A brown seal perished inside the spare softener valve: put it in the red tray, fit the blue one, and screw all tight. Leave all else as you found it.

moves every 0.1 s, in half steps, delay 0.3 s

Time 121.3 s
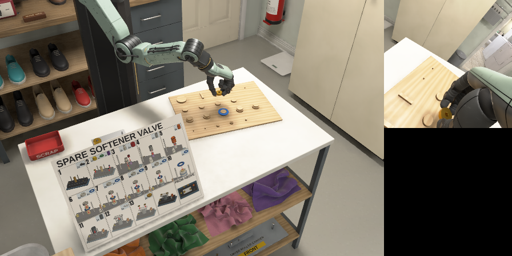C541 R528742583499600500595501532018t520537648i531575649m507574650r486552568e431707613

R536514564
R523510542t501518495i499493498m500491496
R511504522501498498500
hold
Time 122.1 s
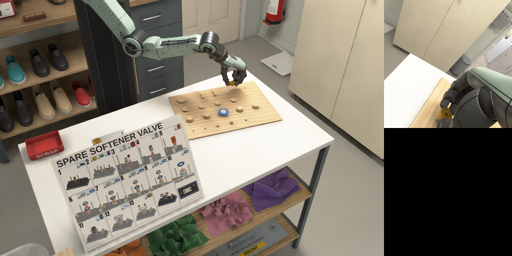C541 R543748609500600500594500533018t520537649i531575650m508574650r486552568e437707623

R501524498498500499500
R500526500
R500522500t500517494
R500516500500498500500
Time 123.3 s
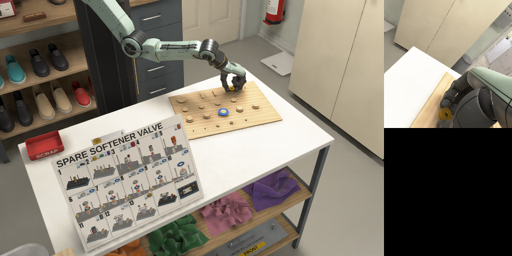C541 R543756608500600500594500534021t520535648i531576650m507575650r486552568e436708624

R500494500t500493500r500497507
R500480500t499495500m500505500r500497508
R494466495500506500500t499499500i500501500r500498508
R476454478500518500500t500499500i499502500m500502500
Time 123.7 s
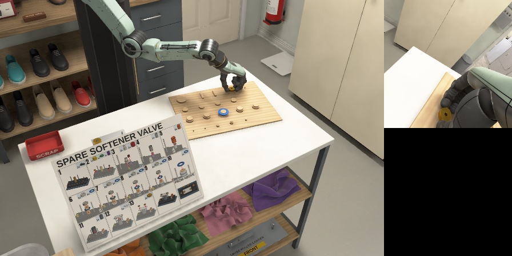C541 R543756608500600500594500534031t520531649i531581650m508581649r486551569e436708624

R457452461500530500500t500499500r500500503
R443462447500536500500m501501500r500500502
R438474440502536501500
R435480438500536503500
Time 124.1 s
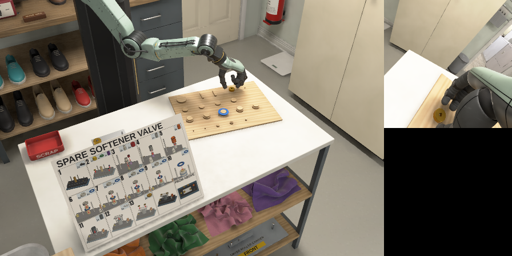C541 R541749606500600500596500528037t519528649i531584650m508584650r487548578e434709624

R435482438499538502500
R435484438499538502500
R435484438500536503500
R435482438500536503500
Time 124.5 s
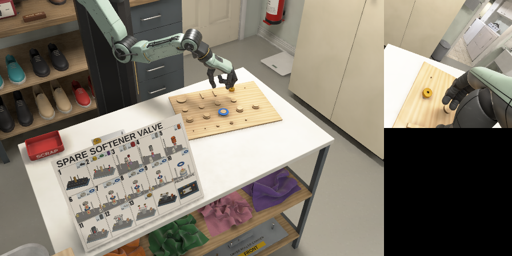C541 R527742593501600500600499500039t520527648i530585650m509585650r486548580e424715623

R435482438499538502500
R435482438499538502500
R433482436499536502500
R433482436499536502500
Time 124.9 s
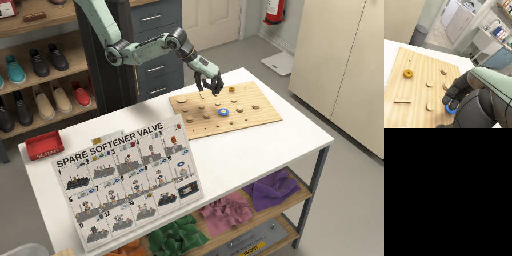C541 R513737579501600500596500472039t520527648i530585650m509585650r486548580e416718623

R435482438500538503500
R435482438500538503500
R435482438499536502500
R435482438499536502500
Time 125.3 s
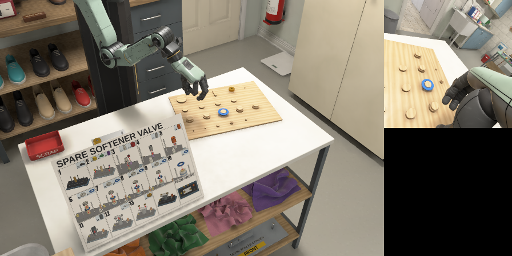C541 R496733564501600500582499443039t520527648i530585650m509585650r486548580e409720621

R435482438500538503500
R436482436499538502500
R436482436499536502500
R433480436499536502500
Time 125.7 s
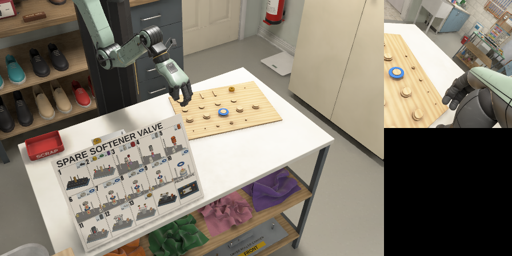C541 R483729552501600500566500425039t520527648i530585650m509585650r486548580e407721619

R433480436499538502500
R435482438500538500500
R435482438502536501500
R436482436500536503500
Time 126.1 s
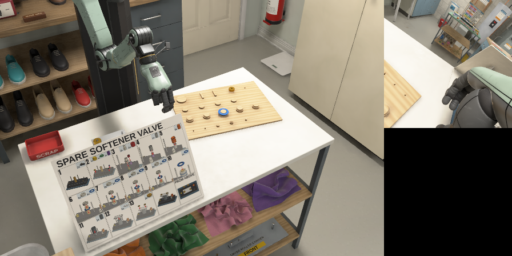C541 R469725538501600500542500409039t520527648i530585650m509585650r486548580e406719615

R436482436499538502500
R435484438499538502500
R433486439499536502500
R435492438499536502500
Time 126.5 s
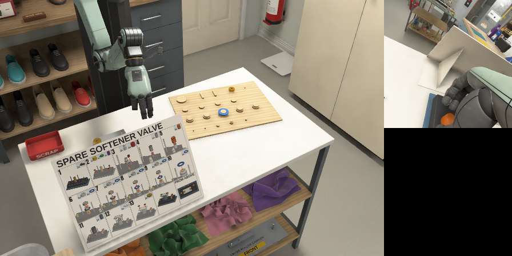C541 R454721524501600501514501401039t520527648i530585650m509585650r486548580e406717608

R436496436499536502500
R435500438499536502500
R433502436499538502500
R435502438499538502500
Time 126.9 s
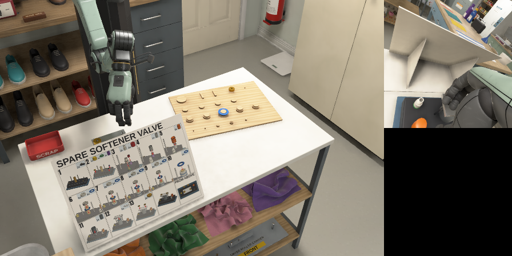C541 R439718510501600500485501401039t520527648i530585650m509585650r486548580e405713599

R441504443499534502500
R452504454499526502500
R468502469499516502500
R486500486499508502500
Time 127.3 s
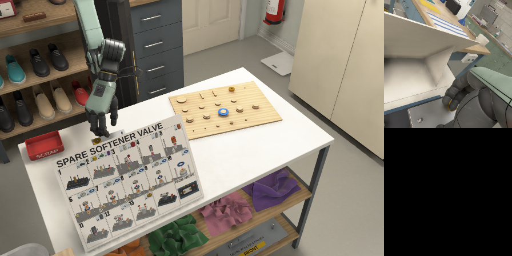C541 R425718496501600501458501409039t520527648i530585650m509585650r486548580e404708590

hold
hold
hold
hold
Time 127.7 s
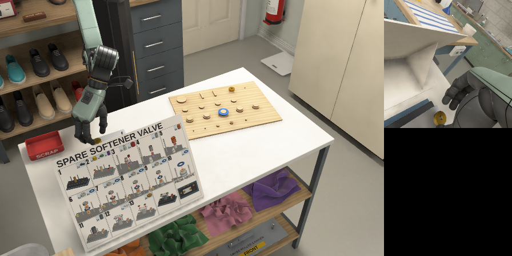C541 R417719488500600500445500416039t520527648i530585650m509585650r486548580e403705585

R502510501t500501500i500499500m500498500
R502520501t500503500i501500500m499499500
R502524501t501509499i500497500m499496499r500500498
R500520500t500502500i500499500m500498500r500501500
